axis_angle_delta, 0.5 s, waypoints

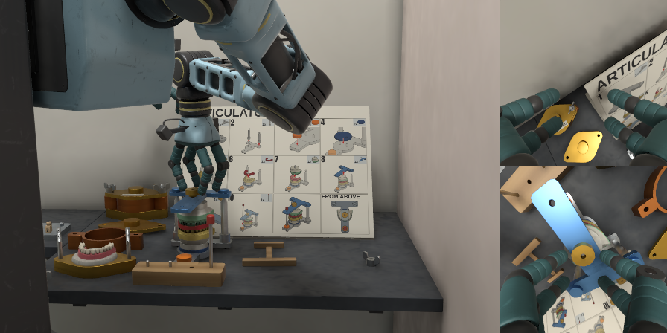R 383 112 139, 4 0 -100, 1 100 0, 36, tips 19 -26 131, 19 27 131, -19 26 131, -19 -26 131. L 512 320 270, 60 12 -79, 5 -99 -11, 49, tips 18 33 116, 19 -33 116, -19 -32 116, -19 32 116. Base. Camera -428 -743 398, 73 65 -19, 66 -75 -1

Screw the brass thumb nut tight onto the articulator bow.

right position: -1.1 1.7 0.0; rotation: 0.01 -0.01 1.00 69.3; gripper: 3.6; thumb: 0.0 0.0 0.0; index: 0.0 0.0 0.0; middle: 0.0 0.0 0.0; ring: 0.0 0.0 0.0
left position: 0.0 0.0 0.0; gripper: 4.9; thumb: 0.0 -0.1 0.0; index: 0.0 0.0 0.0; middle: 0.0 0.0 0.0; ring: 0.0 0.0 0.1
base: 0.0 0.0 0.0
